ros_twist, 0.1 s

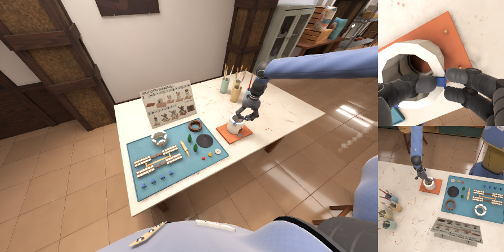R 781 -448 140, -1 1 -100, -11 -99 -1, 11, tips 0 -18 158, 15 16 160, -15 16 160. Base. Head -3 47. Camera 136 -12 783, 68 -3 -74, -5 -100 0

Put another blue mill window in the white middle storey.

twist: {linear: {x: 0.000, y: 0.000, z: 0.000}, angular: {x: 0.00, y: 0.00, z: 0.00}}
gripper: {position: 0.011}
thumb: {thumb_x: 0.000, thumb_y: -0.020, thumb_z: 0.000}
index: {index_x: 0.000, index_y: 0.020, index_z: 0.000}
middle: {middle_x: 0.000, middle_y: 0.020, middle_z: 0.000}
cmd_vel: {linear: {x: 0.000, y: 0.000}, angular: {z: 0.00}}
head: {pan: 0.00, tilt: 0.00}
